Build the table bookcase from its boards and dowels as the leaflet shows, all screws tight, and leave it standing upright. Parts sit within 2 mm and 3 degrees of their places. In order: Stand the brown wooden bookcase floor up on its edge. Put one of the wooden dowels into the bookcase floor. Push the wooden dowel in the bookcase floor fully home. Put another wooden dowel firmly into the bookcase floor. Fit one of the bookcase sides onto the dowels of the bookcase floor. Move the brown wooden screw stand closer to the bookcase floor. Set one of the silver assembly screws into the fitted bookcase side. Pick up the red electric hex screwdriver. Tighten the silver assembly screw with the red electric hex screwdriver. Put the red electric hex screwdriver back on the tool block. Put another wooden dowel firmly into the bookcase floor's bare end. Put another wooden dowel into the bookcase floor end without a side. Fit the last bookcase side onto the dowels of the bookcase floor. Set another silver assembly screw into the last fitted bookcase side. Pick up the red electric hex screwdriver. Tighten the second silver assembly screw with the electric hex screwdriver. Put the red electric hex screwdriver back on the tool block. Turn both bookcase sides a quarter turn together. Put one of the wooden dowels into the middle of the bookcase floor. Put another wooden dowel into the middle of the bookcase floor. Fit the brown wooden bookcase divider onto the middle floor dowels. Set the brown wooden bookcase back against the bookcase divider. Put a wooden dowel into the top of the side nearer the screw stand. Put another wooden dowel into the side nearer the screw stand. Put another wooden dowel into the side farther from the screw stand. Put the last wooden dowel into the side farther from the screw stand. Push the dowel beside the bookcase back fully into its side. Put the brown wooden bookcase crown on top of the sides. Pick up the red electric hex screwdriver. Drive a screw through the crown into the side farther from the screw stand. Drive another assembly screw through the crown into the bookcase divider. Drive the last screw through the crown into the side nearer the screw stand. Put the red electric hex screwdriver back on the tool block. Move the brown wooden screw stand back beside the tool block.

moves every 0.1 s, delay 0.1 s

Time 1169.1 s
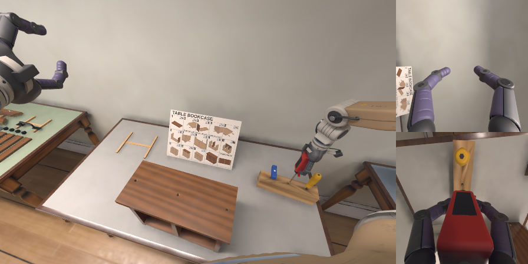C545 R616651349500600500464500407035t500476645i500527646e619547304 L427526335489501599498400501047t500532646i500469646e385512253 E480544

B504510493
B508520485
B512530477
B516540470
B519548465
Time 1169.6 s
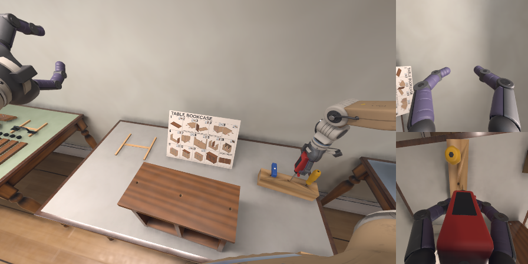C545 R615651349500600500464500407035t500476645i500527646e615547303 L425526334489501599498400501047t500532646i500469646e379512253 E480544

B522554460
B524558456
B525560455
B526563453
B525561454
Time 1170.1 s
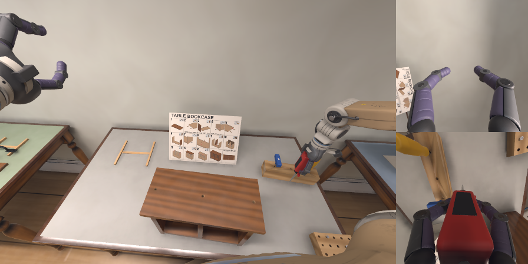C545 R616651349500600500464500407035t500476645i500527646e616547303 L426526335489501599498400501047t500532646i500469646e381512255 E480544

B524558457
B521553461
B518545466
B515537472
R502499499 B511529479
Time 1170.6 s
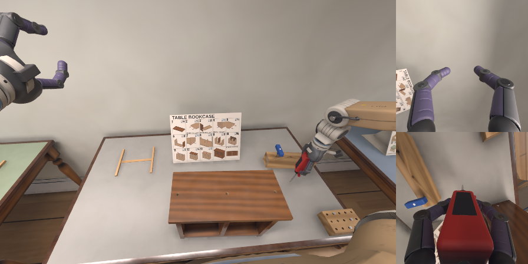C545 R617651349500600500464500407035t500476645i500527646e619547304 L427526335489501599498400501047t500532646i500469646e385512254 E480544

B507517487
hold
hold
hold
hold
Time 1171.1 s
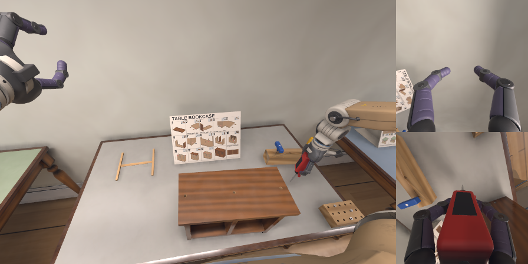C545 R617651349500600500464500407035t500476645i500527646e619547304 L427526335489501599498400501047t500532646i500469646e385511253 E480544

hold
hold
hold
hold
hold
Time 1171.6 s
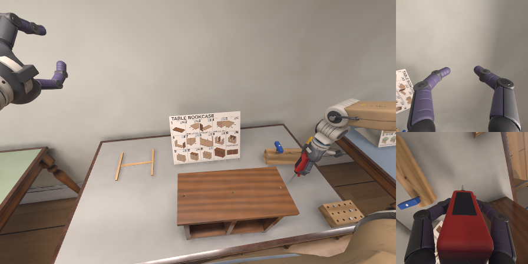C545 R616651349500600500464500407035t500476645i500527646e619547305 L427526335489501599498400501047t500532646i500469646e385512253 E480544

hold
E497500
E479500
E452500
E429500
